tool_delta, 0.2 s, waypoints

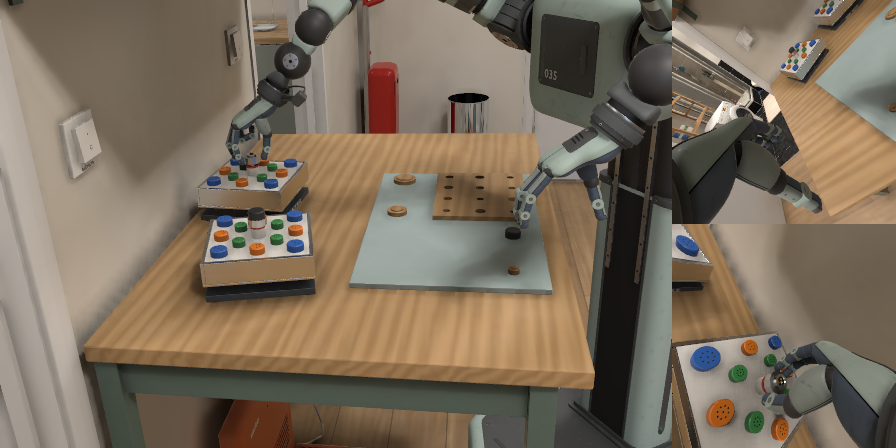R -190 454 1382, 1 100 1, -98 1 -17, 32, tips 12 18 104, 20 62 106, 5 63 106, -8 35 49. L 264 381 859, -1 100 0, 100 1 -4, 81, tips 13 10 103, 18 -89 104, 3 -89 105, -11 -90 102. Base. Camera 563, -2 40 91, 100 5 0

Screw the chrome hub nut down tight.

R499501500500500448501t500500500i500500500m500499500r500499505 L500500500 B500500500
